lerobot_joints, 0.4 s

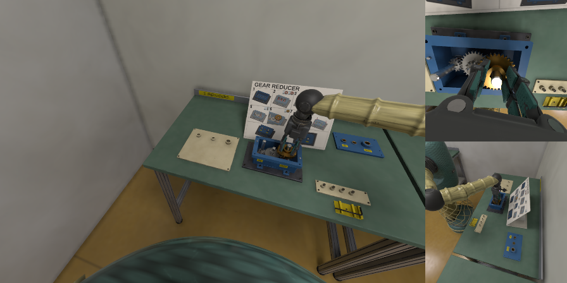R joints 103 47 70 110 95 77 79, 706 -186 105, 0 0 -100, -31 -95 0, 36. Torso joints 676. Base. Camera 130 18 668, 68 16 -72, 24 -97 0
{"j1.pos": 103.2, "j2.pos": 46.6, "j3.pos": 69.9, "j4.pos": 109.7, "j5.pos": 95.0, "j6.pos": 77.5, "j7.pos": 78.8, "grip.pos": 32, "t1.pos": 675.8, "forward.pos": 0.0, "left.pos": 0.0, "turn_left.pos": 0.0}

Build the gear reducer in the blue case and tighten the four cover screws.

{"j1.pos": 102.6, "j2.pos": 46.6, "j3.pos": 69.4, "j4.pos": 109.7, "j5.pos": 94.2, "j6.pos": 76.6, "j7.pos": 78.6, "grip.pos": 18, "t1.pos": 675.9, "forward.pos": 0.0, "left.pos": 0.0, "turn_left.pos": 0.0}
